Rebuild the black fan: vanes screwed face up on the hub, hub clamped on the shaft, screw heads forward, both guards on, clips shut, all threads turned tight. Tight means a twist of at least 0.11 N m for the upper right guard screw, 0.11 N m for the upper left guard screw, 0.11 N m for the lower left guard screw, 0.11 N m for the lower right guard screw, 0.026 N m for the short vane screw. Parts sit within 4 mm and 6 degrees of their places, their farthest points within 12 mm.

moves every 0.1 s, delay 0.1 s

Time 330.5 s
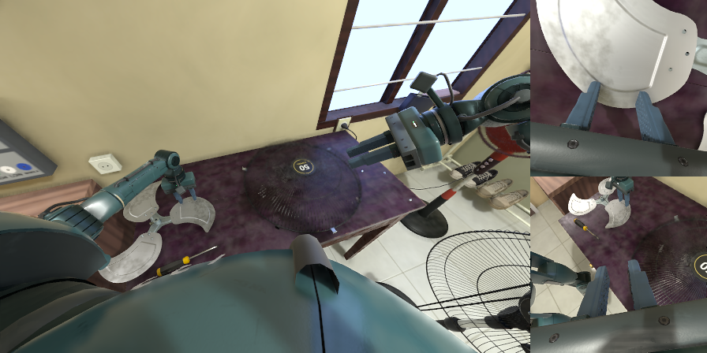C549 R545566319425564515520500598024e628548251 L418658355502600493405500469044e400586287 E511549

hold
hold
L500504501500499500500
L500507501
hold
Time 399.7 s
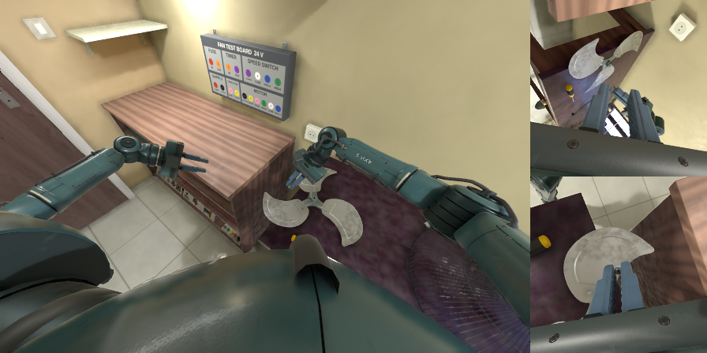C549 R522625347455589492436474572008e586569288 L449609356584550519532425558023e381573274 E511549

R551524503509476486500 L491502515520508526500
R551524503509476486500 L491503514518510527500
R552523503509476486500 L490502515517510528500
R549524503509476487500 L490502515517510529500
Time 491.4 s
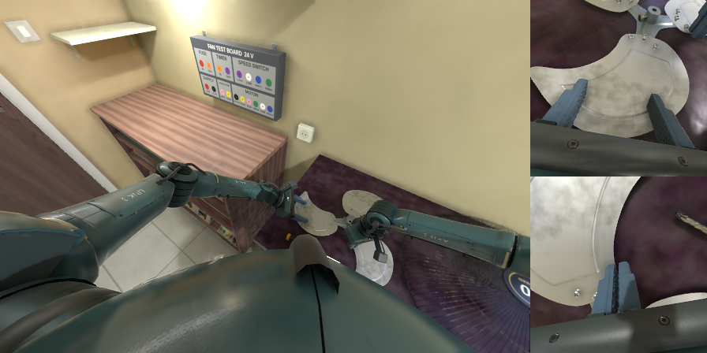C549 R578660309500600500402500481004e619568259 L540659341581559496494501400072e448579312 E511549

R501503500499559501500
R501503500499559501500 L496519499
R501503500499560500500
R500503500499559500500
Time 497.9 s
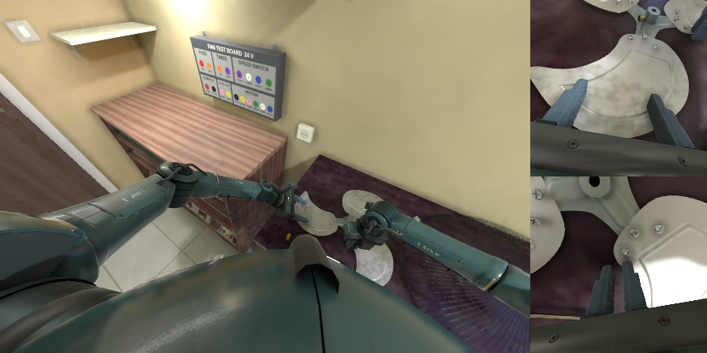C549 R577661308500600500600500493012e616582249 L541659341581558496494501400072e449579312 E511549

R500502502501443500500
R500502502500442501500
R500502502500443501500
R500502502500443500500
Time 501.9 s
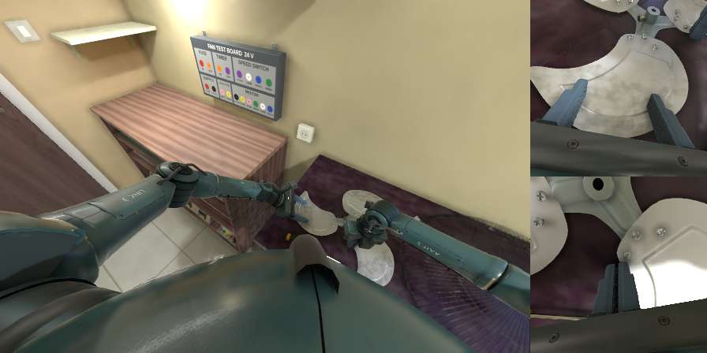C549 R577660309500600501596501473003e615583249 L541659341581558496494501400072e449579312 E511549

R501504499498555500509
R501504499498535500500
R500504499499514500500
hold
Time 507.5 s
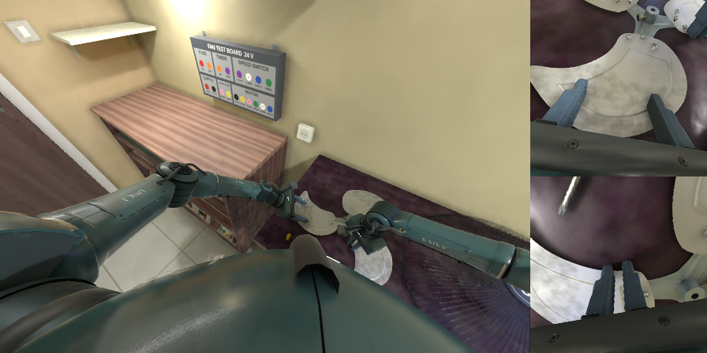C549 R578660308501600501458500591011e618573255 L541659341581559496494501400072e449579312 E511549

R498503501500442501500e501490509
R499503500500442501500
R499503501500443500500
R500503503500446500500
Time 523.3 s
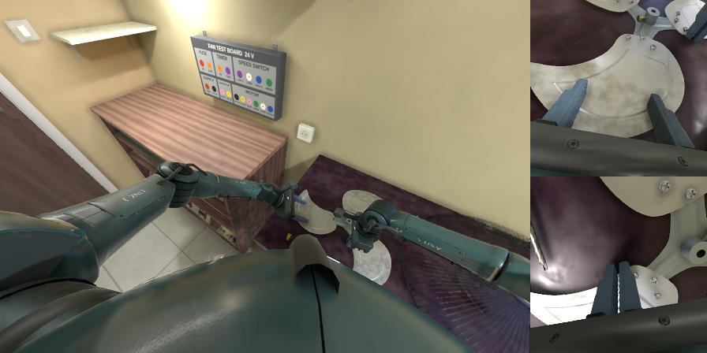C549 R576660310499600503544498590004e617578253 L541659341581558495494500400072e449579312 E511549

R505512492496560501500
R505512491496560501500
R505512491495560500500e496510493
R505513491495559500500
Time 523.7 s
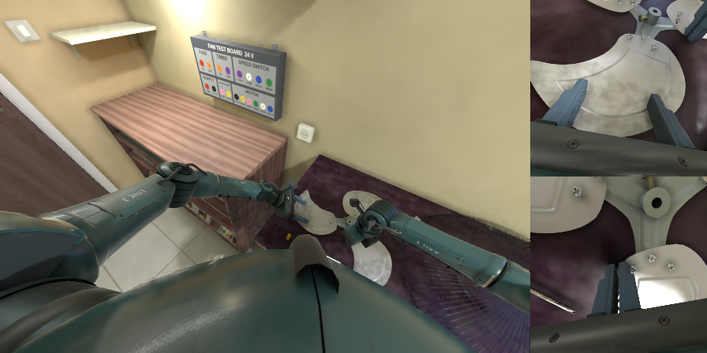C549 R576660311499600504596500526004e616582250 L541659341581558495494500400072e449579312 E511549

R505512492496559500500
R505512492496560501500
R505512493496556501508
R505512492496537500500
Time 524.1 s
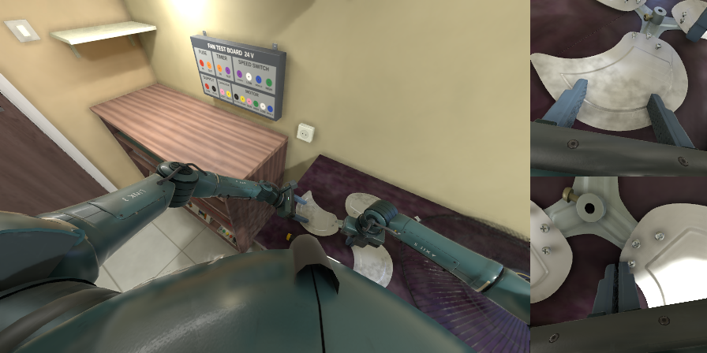C549 R576660311499600503584502446003e614586247 L541659341581558495494500400072e449579312 E511549

R505513491496516499500
hold
hold
hold
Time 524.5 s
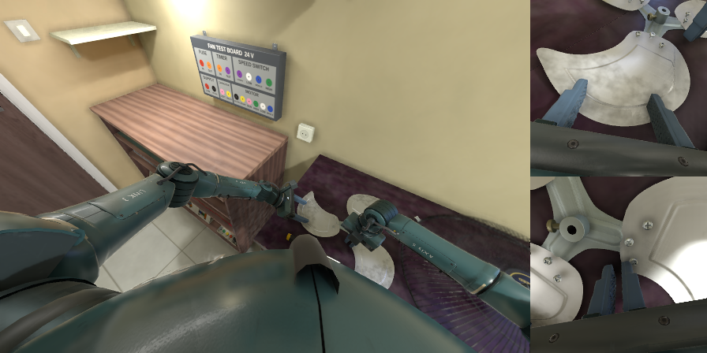C549 R576660311500600503563503422009e612588246 L541659341581558495494500400072e449579312 E511549

R504512491496501500497
hold
hold
R502512494
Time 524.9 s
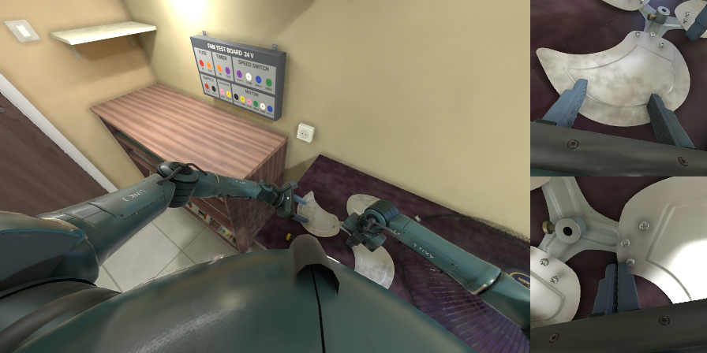C549 R577660310500600502563502422002e613587246 L541659341581559495494500400072e449579312 E511549

R502512494497512500500
R502512494497532501500
R502512493497547501500
R501512492497553501500
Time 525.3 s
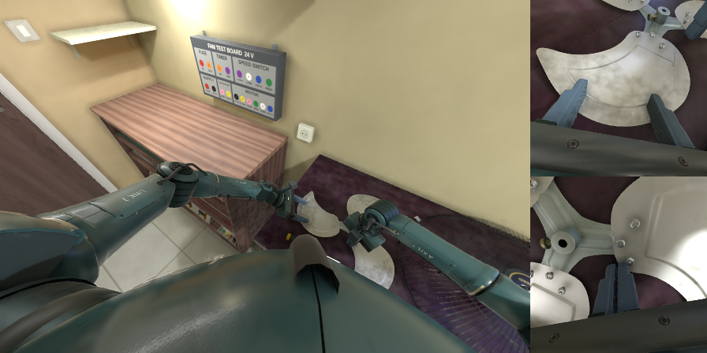C549 R577660310500600502538502408001e612589245 L541659341581558495494500400072e449579312 E511549

R501512492497554501500
R501512492496555501500
R500512492496543501500
R499512493497522501500
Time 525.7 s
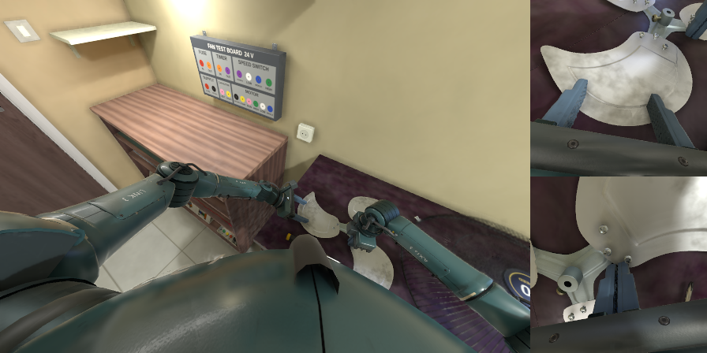C549 R578660310501600502464502407002e608593242 L541659341581558495494500400072e449579312 E511549

hold
hold
R501502501500500500500
hold
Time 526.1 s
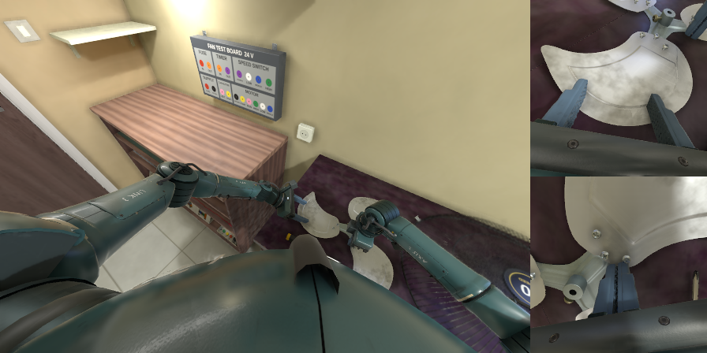C549 R578660310501600502454502411002e607595241 L541659341581559495494500400072e449579312 E511549

R501502502
hold
hold
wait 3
R500501501500500500508
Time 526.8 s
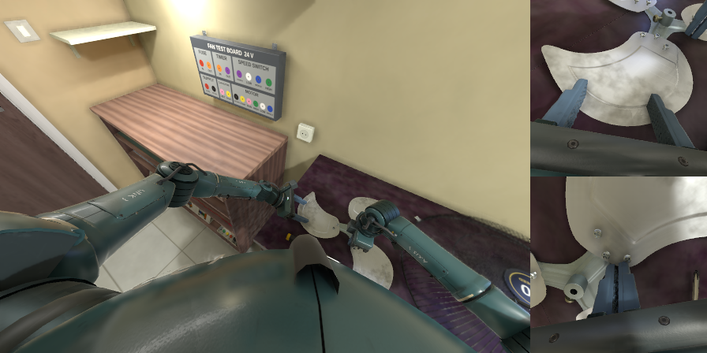C549 R578660310501600502454503411003e607595241 L541659341581559495494500400072e449578312 E511549

hold
R501502502
R501502502
hold
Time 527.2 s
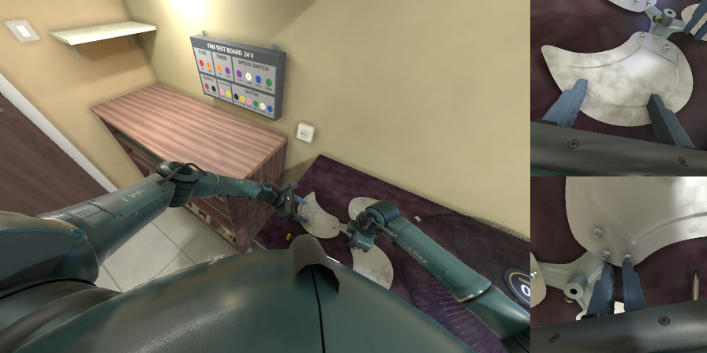C549 R578660310501600503454503411011e607595241 L541659341581559495494500400072e449578312 E511549

hold
R499506497498500501500
R498510493497498501500
R499511493498484501500
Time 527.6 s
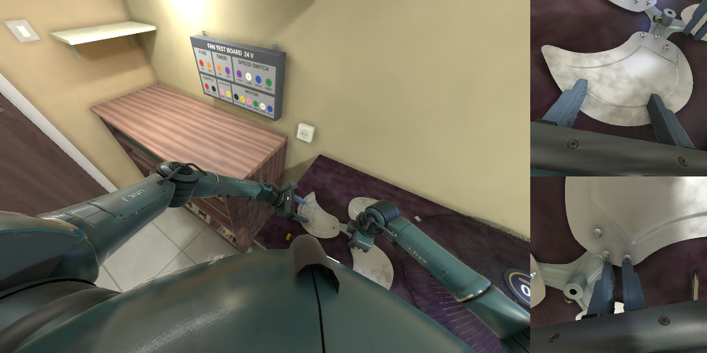C549 R578660310501600502455502411010e607595241 L541659341581559495494500400072e449578312 E511549

R499511494498468501500
R500511495498460500500
R502511495498458499500
R504511496499458499500
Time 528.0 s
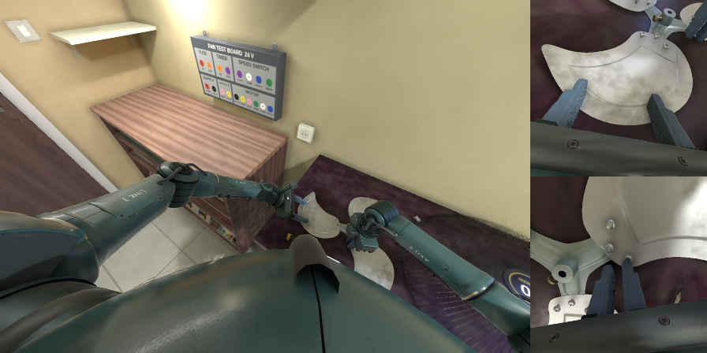C549 R576660309500600501497501400011e609592243 L541659341581558495494500400072e449579312 E511549

R506511497499461499500
R507511499499475499500
hold
R508511500
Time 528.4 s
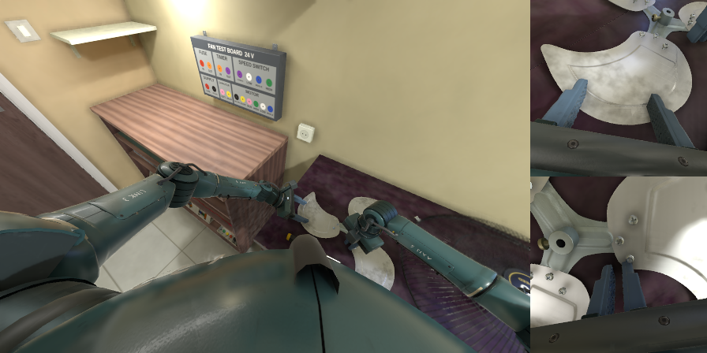C549 R576660309499600500540500408011e611590245 L541659341581558495494500400073e449579312 E511549

hold
hold
R508514500
R508516500
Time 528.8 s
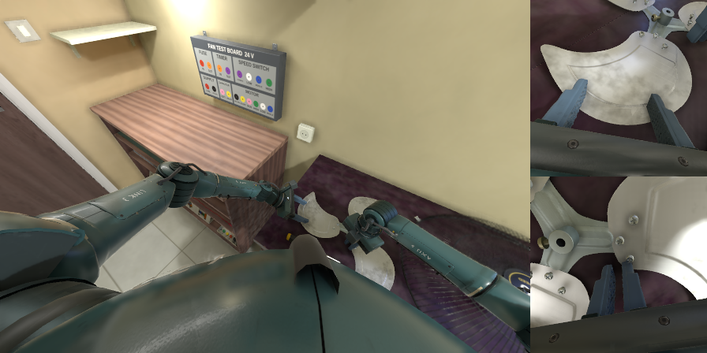C549 R576660309499600500540500408011e611589245 L541659341581558495494500400073e449579312 E511549

L497519499
hold
L497520500
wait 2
R508516500500500500496
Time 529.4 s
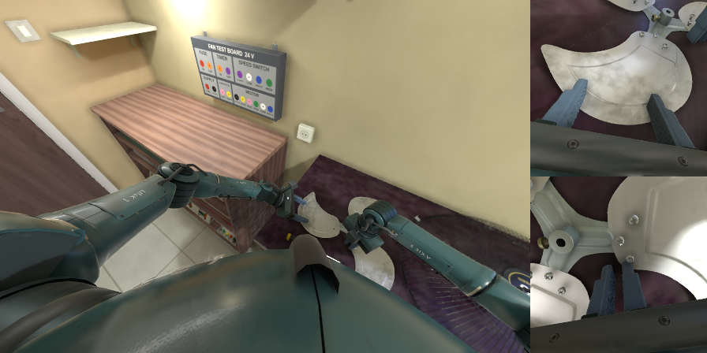C549 R576660309500600500540500408011e611590246 L541659341581558495494500400072e450579313 E511549

hold
hold
hold
R506516502500503499500
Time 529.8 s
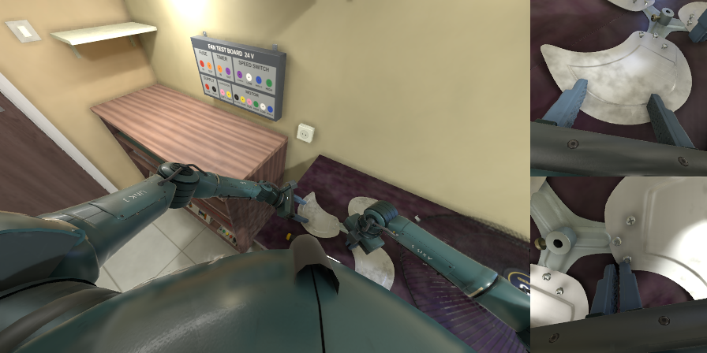C549 R576660309499600500540500408005e612589245 L541659341581558495494500400072e450579313 E511549

R506516502500521499500
R506516502500540500500
R506516501500551500500
R504516499499553500500
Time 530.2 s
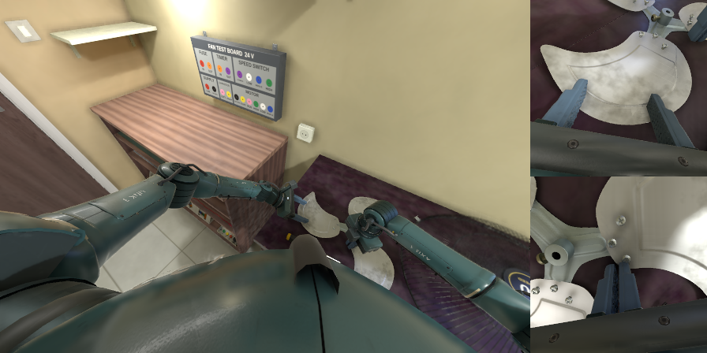C549 R577660309500600501513501401004e610591244 L541659341581558495494500400072e450579313 E511549

R503516497498554501500
R501516497498550501500
R499516496498532501500
R498516495499513501500
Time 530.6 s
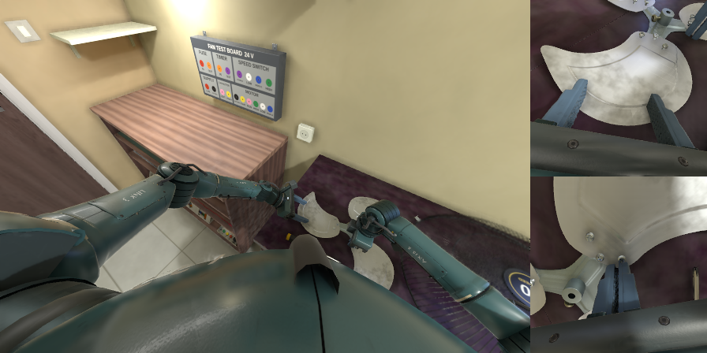C549 R578660310501600501442501418003e606596241 L541659341581558495494500400072e449579312 E511549

hold
hold
R501502502499500500500
hold
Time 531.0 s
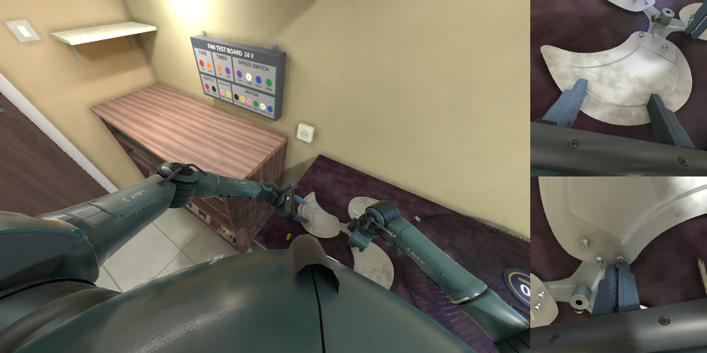C549 R578660310501600502433503425003e605597240 L541659341581558495494500400072e449579312 E511549

hold
hold
hold
hold
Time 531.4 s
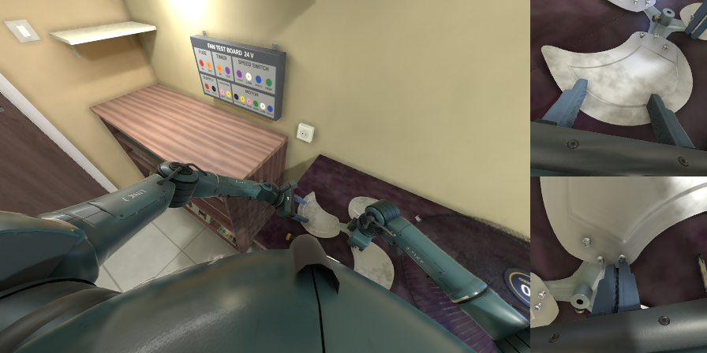C549 R578660310502600501434502425004e605597241 L541659341581558495494500400072e449579312 E511549

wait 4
R501502502500500500508
hold
hold
R500502501
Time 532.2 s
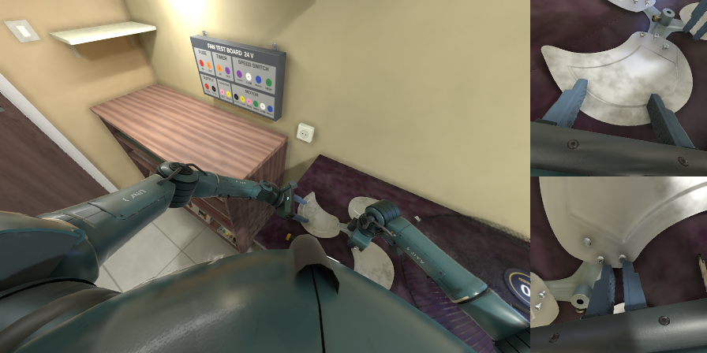C549 R578660310502600502434502425012e605597240 L541659341581558495494500400072e449579312 E511549

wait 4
R501502501499500501500
R500502501498501502500
hold
hold
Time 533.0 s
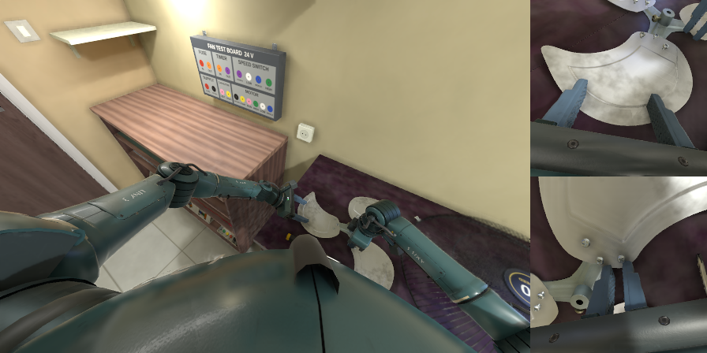C549 R578660310500600501433501426012e605597241 L541659341581558495494500400072e449579312 E511549

R499509498
R497515495500496500500 L495519498
R497516494499476500500
R497516495498454500500
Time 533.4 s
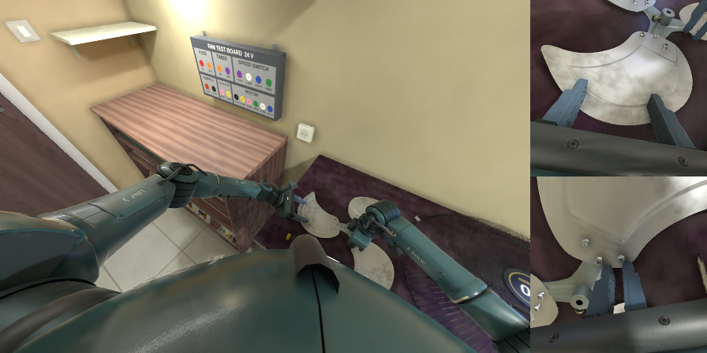C549 R578660310501600502434502425011e605597241 L541659341581558495494500400073e449579312 E511549

R499516495498442500500
R502516495499440500500
R505516496500440500500 L497520500
R506516497500440499500
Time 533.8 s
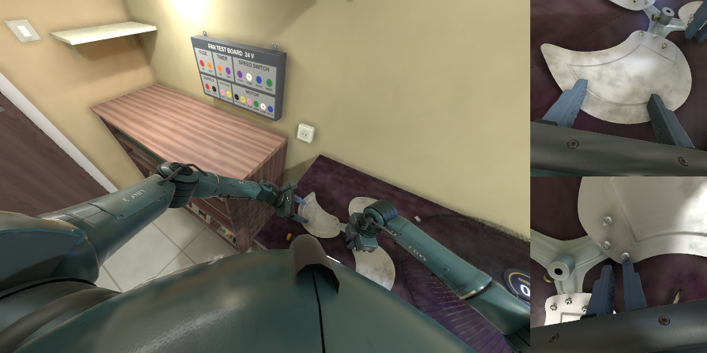C549 R576660309500600500502501400012e609592244 L541659341581558495494500400073e450579312 E511549

R508516499500440499500 L497520499
R508516500501440499500
R507516501501439500500
R505516500500439500500
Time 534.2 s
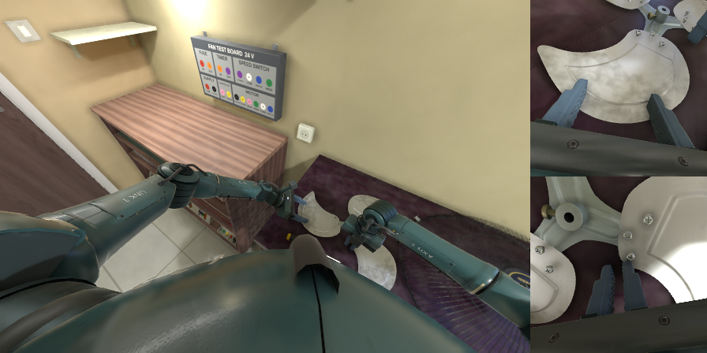C549 R576660309500600500569500428012e613587247 L541659341581558495494500400073e450579313 E511549

R505516502501439501500
R503516503500439502500
R501516504500439502500
R500516504500438502500
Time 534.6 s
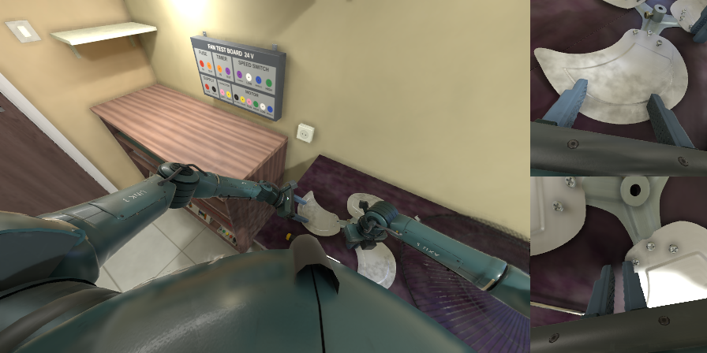C549 R577660308501600500600499505012e616582250 L541659341581558495494500400072e450579313 E511549

R498516502500438502500
R496516503500438503500
R495516503499438503500
R494516503499437503500
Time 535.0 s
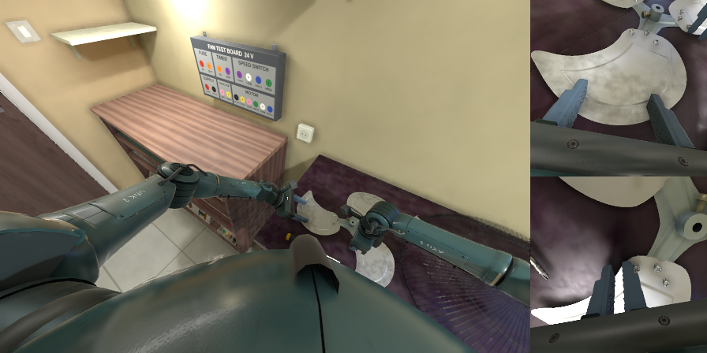C549 R579660308503600501562498578011e618578252 L541659342581558496495500400072e449579313 E511549

R493516503499437503500
R491516502499437503500
R490516501498437503500
R492516501498437502500
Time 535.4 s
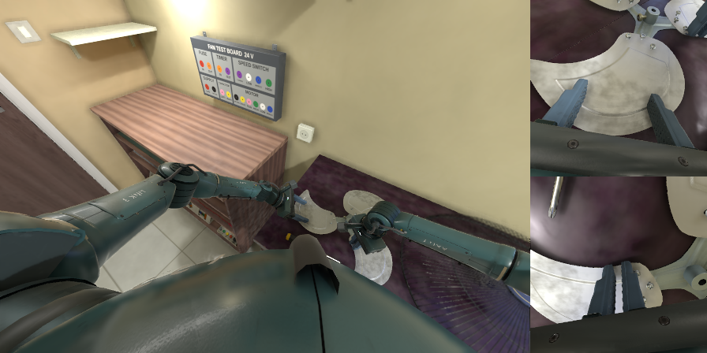C549 R579660309502600502471499596008e619574255 L541659341581558495494500400072e449579313 E511549

R492516500498436502500
R490516499498436503500
R490516497497437502500
R493516496498442502500
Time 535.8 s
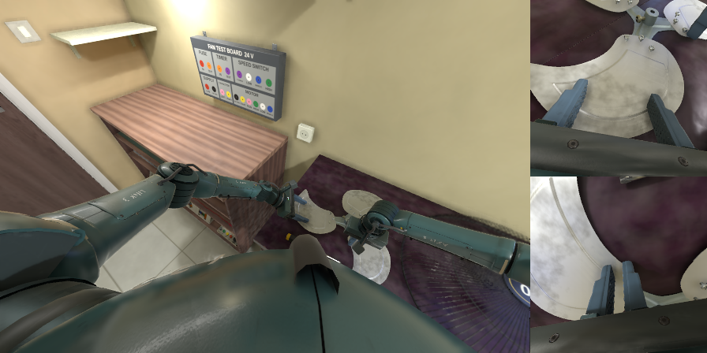C549 R579660310502600502408501540011e619571257 L541659341581558495494500400072e449579312 E511549

R495516497497462502500
R496516497498484502500 L496520498
R497516497498495502500
hold
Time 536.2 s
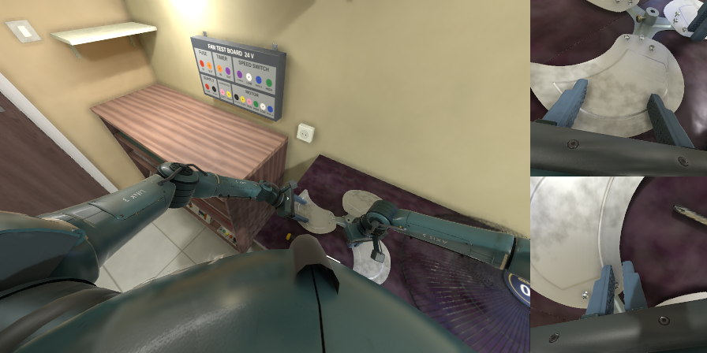C549 R578660310501600502401502488012e619569259 L541659341581558496494500400072e449579313 E511549

hold
R497518497
R497521497498502502495
R497521497498521502500
R497521497498543502500
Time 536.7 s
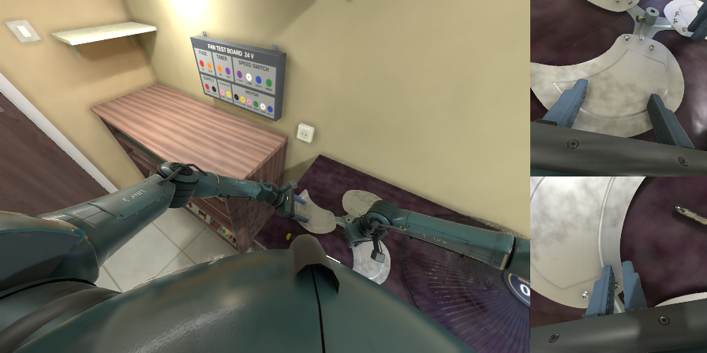C549 R578660310501600502401502489008e619569259 L541659342581558496494500400072e449579313 E511549

R496522496498555502500
R497521495498558502500e495514496
R497522495498559503500
R497522494498559503500
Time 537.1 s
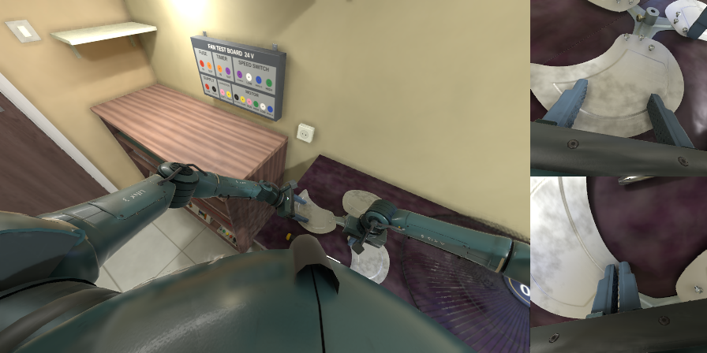C549 R578660310502600502417501555004e619572258 L541659341581558496495500400072e449579313 E511549

R497521494498559503500
R497522494498560503500
R499522493498561502500
R501522492497561502500
